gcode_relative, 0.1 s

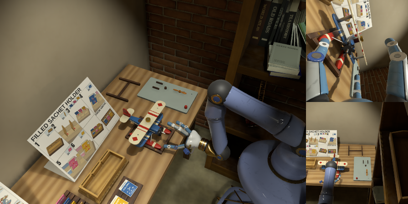R 547 143 103, 97 23 0, 17 -71 68, 142, tips 0 -82 147, 71 41 147, -71 41 147. Base. Camera 117 685 1075, 48 -48 -74, -74 -67 -5

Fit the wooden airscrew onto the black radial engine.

G91 G1 X-0.4 Y-0.2 Z0.3 A0.3 B0.5 C0.0 S141.5
M100 (thumb) 0.0 4.9 -0.1
M100 (index) -2.7 -1.7 0.1
M100 (middle) 2.7 -1.6 0.1
